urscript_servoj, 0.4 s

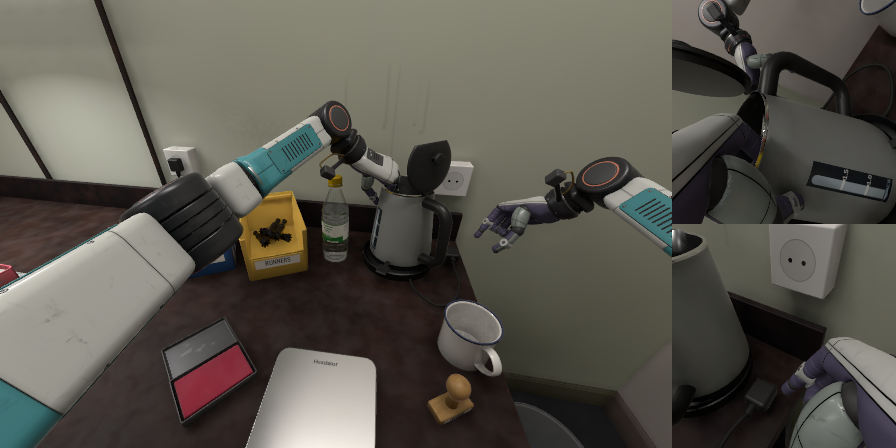R joints 81 40 -54 52 96 -71 5, 710 -258 109, -24 52 -82, 97 21 -16, 32, tips 15 12 122, 15 83 123, 6 36 87, -8 31 78, -18 32 71. L joints 92 10 -59 43 92 -69 -75, 753 -11 171, 38 -7 -92, 6 100 -6, 0, tips 17 -39 122, 20 -54 120, 5 -53 122, -12 -58 119, -27 -67 108. Torso joints 256. Camera 175 13 444, 85 13 -51, 15 -99 0
servoj([1.4128, 0.6937, -0.9499, 0.9078, 1.6742, -1.2456, 0.0869]) # right
rq_move(167) # right
set_thumb([0.015, 0.012, 0.122]) # right
set_index([0.015, 0.083, 0.123]) # right
set_middle([0.006, 0.036, 0.087]) # right
set_ring([-0.008, 0.031, 0.078]) # right
set_little([-0.018, 0.032, 0.071]) # right
servoj([1.6129, 0.1676, -1.0273, 0.7438, 1.6035, -1.2075, -1.3007]) # left
rq_move(255) # left
set_thumb([0.017, -0.039, 0.122]) # left
set_index([0.020, -0.054, 0.120]) # left
set_middle([0.005, -0.053, 0.122]) # left
set_ring([-0.012, -0.058, 0.119]) # left
set_little([-0.027, -0.067, 0.108]) # left
set_torso([0.256])

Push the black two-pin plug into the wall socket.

servoj([1.4129, 0.6951, -0.9495, 0.9104, 1.6741, -1.2461, 0.0887]) # right
rq_move(165) # right
set_ring([-0.009, 0.031, 0.077]) # right
set_little([-0.018, 0.032, 0.070]) # right
servoj([1.6080, 0.1716, -1.0325, 0.7560, 1.5966, -1.2077, -1.2927]) # left
set_thumb([0.026, -0.083, 0.088]) # left
set_index([0.020, -0.046, 0.118]) # left
set_middle([0.005, -0.042, 0.116]) # left
set_ring([-0.011, -0.054, 0.117]) # left
set_little([-0.036, -0.063, 0.107]) # left
